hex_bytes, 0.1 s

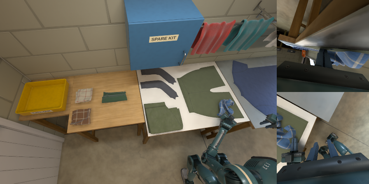R 983 927 242, 0 100 1, 75 1 -66, 30. L 844 1060 357, 67 51 54, -63 0 78, 2. Base. Camera 1080, 2 87 49, 100 -2 0

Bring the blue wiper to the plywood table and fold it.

800800800800800800B987B27FF7D4800800800FFF800800800
